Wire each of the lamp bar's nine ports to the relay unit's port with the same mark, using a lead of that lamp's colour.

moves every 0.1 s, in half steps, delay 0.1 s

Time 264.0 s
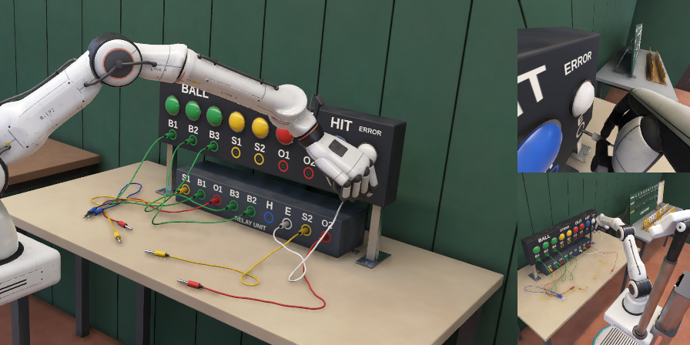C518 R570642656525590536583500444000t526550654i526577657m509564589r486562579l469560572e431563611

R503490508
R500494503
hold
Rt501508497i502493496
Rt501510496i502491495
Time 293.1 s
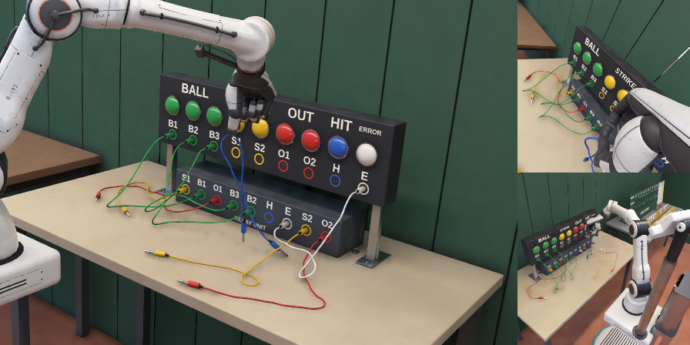C518 R491613666488599502516500599000t525558656i526575658m509564589r485561580l469559572e402538598

R428556503502498507500
R427554505502498510500
R427556505502496510500
R427556505500496508500
R428556503500498508500
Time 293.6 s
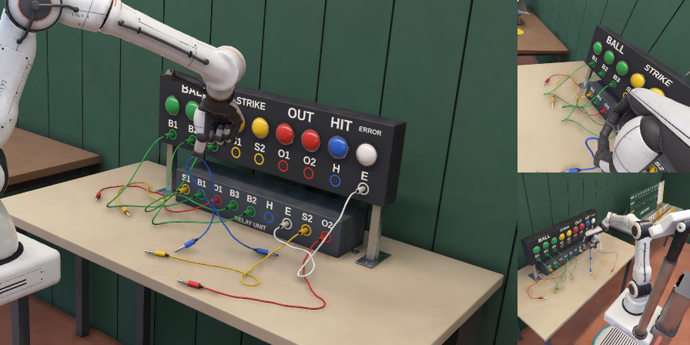C518 R471628667480598503513500599000t525558656i526575658m509564589r485561580l469559572e393535596

R431558503502498510500
R434562503502496510500
R435564502500496508500
R435566502500496508500
R436566503502496510500
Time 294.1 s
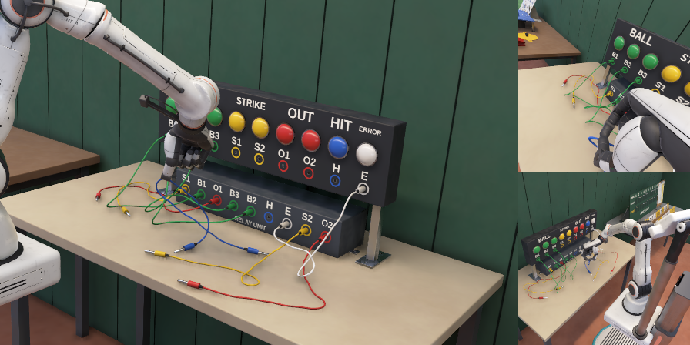C518 R452645668472596502510500600000t525558656i526575658m509564589r485561580l469559572e390534596

R436566503502498510500
R438566502502498510500
R438568502502498510500
R438568502502498507500
R439568500500496506500
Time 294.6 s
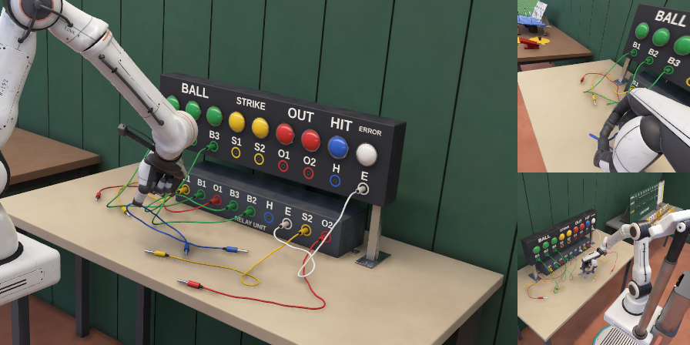C518 R434663669463593502507500600000t525558656i526575658m509564589r485561580l469559572e393535600

R441568501500496506500
R443568501500498506500
R448562500502500504500
R459550500501500501500
R470538499501500501500
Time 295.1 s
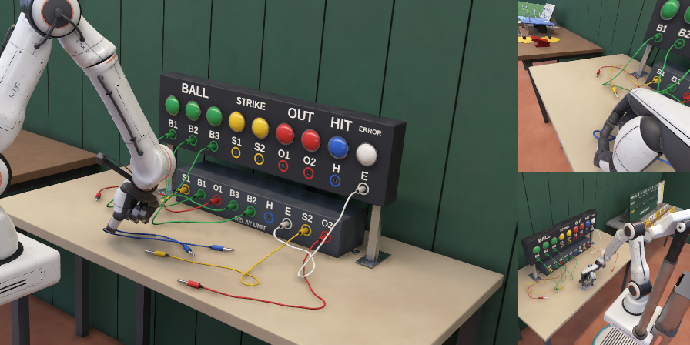C518 R418682670458591501504501600000t525558656i526575658m509564589r485561580l469559572e400539606

R477528501
R489514500
hold
hold
hold
